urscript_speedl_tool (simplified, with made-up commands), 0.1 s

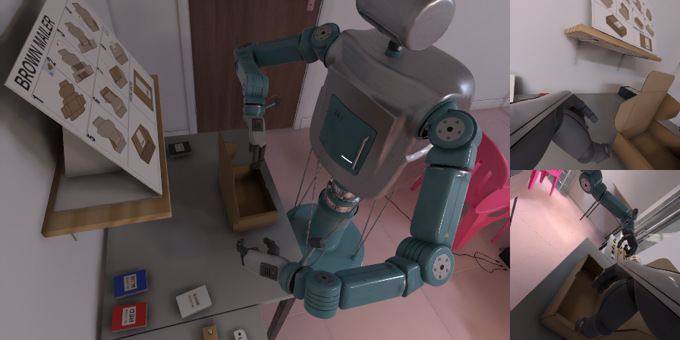R 55 693 694, -11 99 -3, 17 -1 -99, 60, tips 15 9 124, 21 84 126, 4 85 126. L 59 679 380, -10 56 82, 99 3 10, 28, tips 15 -17 124, 15 -77 125, 6 -44 74. Base. Camera 822, 6 73 68, 100 -9 0

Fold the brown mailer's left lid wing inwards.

right: speedl(in_tool([-0.040, 0.167, 0.085, -0.10, -0.40, -0.28]), a=5)
right: rq_move(95)
right: set_thumb([0.000, 0.000, 0.000])
right: set_index([0.000, 0.000, 0.000])
right: set_middle([0.000, 0.000, 0.000])
left: speedl(in_tool([-0.005, -0.008, -0.001, 0.10, 0.11, -0.12]), a=5)
left: rq_move(181)
left: set_thumb([0.000, 0.000, 0.000])
left: set_index([0.000, 0.000, 0.000])
left: set_middle([0.000, 0.000, 0.000])
set_base([0.000, 0.000, 0.00])
